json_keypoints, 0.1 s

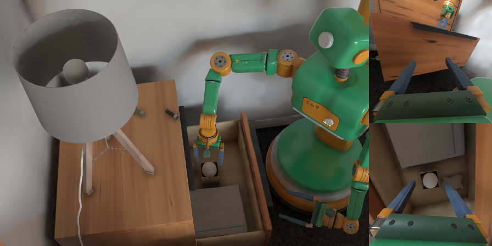R 389 -262 340, 10 6 -99, 53 -85 0, 80. L 318 49 286, 34 -94 -7, -89 -34 29, 80. Camera 976 312 1826, -36 -42 -83, -68 73 -7
{"right": {"points": [376.7, -269.4, 459.1, 362.3, -219.3, 340.0, 415.1, -304.2, 339.9]}, "left": {"points": [277.1, 161.7, 294.8, 273.3, 31.9, 301.1, 362.4, 66.4, 271.7]}}

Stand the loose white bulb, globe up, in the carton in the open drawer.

{"right": {"points": [377.0, -268.4, 497.6, 361.8, -218.2, 378.7, 414.6, -303.1, 378.1]}, "left": {"points": [277.1, 161.6, 294.7, 273.3, 31.8, 301.0, 362.5, 66.4, 271.7]}}
